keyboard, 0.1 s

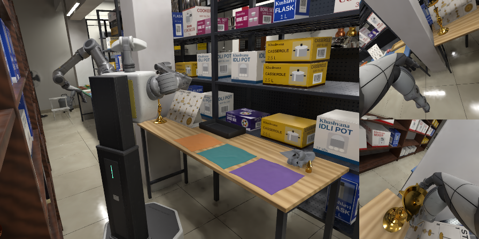R -213 300 2001, -6 100 -1, -66 -3 75, 89, tips 10 0 134, 26 106 136, 8 104 136, -11 46 60. L -812 327 1747, 0 100 0, -55 0 -84, 104, tips 9 10 133, 25 -112 135, 7 -113 135, -11 -113 131. Base. Camera 597, -2 28 96, 100 6 0

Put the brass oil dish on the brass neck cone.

R> f2 x15
